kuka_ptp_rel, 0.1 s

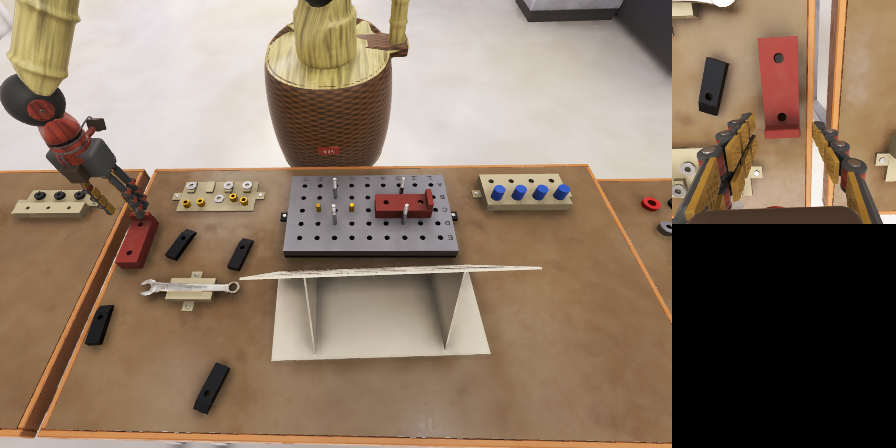R joints 46 29 31 80 0 41 -47, 466 -451 101, 0 0 -100, 2 -100 0, 61. Torso joints 322. Base. Camera 958 61 709, -59 -4 -81, -2 100 -4

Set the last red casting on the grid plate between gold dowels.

PTP_REL {A1 -0.20, A2 0.82, A3 0.24, A4 -0.41, A5 -0.01, A6 -0.64, A7 0.21}
